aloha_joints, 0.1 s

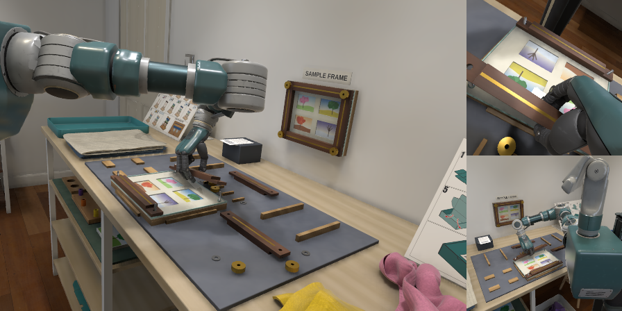R joints 63 89 -77 104 108 -96 -107, 305 -419 854, -6 -25 -97, -58 80 -17, 11, tips 15 36 122, 23 65 124, 6 60 122, -10 43 55, -21 38 55. Torso joints 641. Base. Camera -624 -460 1188, 96 -6 -27, -3 -99 10
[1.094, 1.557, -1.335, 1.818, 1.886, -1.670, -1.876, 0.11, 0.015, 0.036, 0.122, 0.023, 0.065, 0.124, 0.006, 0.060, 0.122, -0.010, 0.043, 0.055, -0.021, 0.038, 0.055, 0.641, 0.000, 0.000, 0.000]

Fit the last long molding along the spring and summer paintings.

[1.093, 1.549, -1.336, 1.813, 1.883, -1.676, -1.861, 0.00, 0.016, 0.046, 0.118, 0.022, 0.059, 0.123, 0.006, 0.059, 0.121, -0.010, 0.043, 0.055, -0.020, 0.038, 0.054, 0.641, 0.000, 0.000, 0.000]
